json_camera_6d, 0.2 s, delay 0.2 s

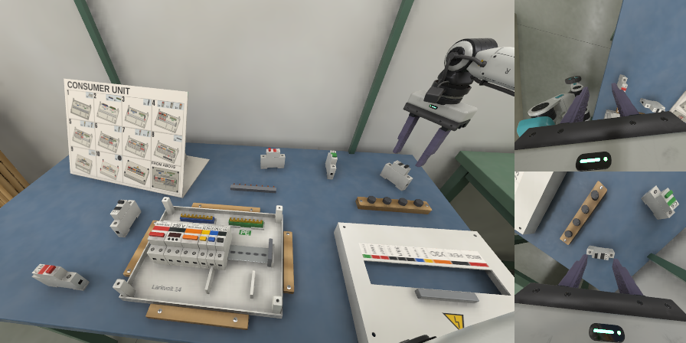R 443 -48 601, 0 75 66, -43 -59 68, 61. L -424 174 270, 0 75 66, -28 -64 72, 55. Base. Camera 472, 0 -75 -67
{"right": {"position": [0.443, -0.048, 0.601], "rotation": [-0.901, 0.288, -0.325, -0.434, -0.594, 0.677], "gripper": 0.061}, "left": {"position": [-0.424, 0.174, 0.270], "rotation": [-0.959, 0.191, -0.212, -0.285, -0.637, 0.717], "gripper": 0.055}, "base": [0.000, 0.000, 0.000]}

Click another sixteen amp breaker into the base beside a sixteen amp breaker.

{"right": {"position": [0.443, -0.040, 0.608], "rotation": [-0.901, 0.292, -0.321, -0.434, -0.601, 0.672], "gripper": 0.061}, "left": {"position": [-0.424, 0.174, 0.270], "rotation": [-0.959, 0.190, -0.212, -0.285, -0.637, 0.717], "gripper": 0.055}, "base": [0.000, 0.000, 0.000]}
